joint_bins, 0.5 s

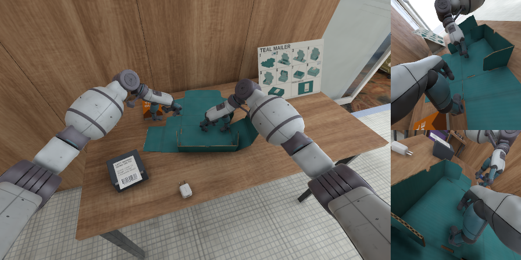R joints 68 22 -42 71 78 -80 -67, 775 -65 811, 2 3 -100, -6 100 3, 35, tips 23 20 140, 23 97 143, 9 54 93. L joints 66 32 -37 77 80 -72 -51, 806 162 859, 4 -9 -100, -31 94 -10, 29, tips 24 -24 134, 24 -93 135, 8 -54 93. Torso joints 486. Base. Head 2 48. Camera 187 2 1450, 68 3 -74, 4 -100 0

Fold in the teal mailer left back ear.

128 128 128 128 128 128 128 95 128 128 128 128 129 128 128 128 128 147 105 123 64 145 104 52 63 128 128 128 128 128 128 128 128 128 128 128 128 128 128 128
